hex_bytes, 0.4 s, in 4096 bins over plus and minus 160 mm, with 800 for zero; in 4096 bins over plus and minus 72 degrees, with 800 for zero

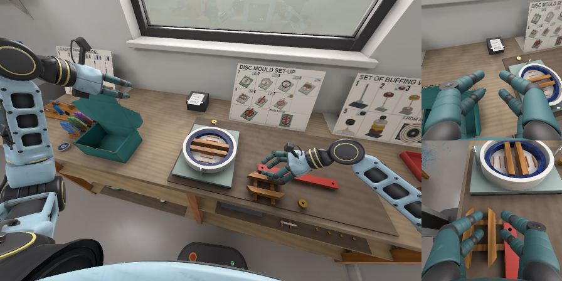R 211 461 257, -66 74 16, 25 0 97, 29, tips 19 -23 131, 19 22 131, -19 22 131, -19 -23 131. L -291 237 429, 35 64 68, 89 0 -46, 24, tips 19 20 131, 19 -20 131, -19 -20 131, -19 20 131. Base. Camera 557, 0 76 65, 100 0 0

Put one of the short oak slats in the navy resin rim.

77E7F88C78038107F0BE3800800800800800800800800800800800800800800800800800800CA1800800800800800800800800800800800800800800800
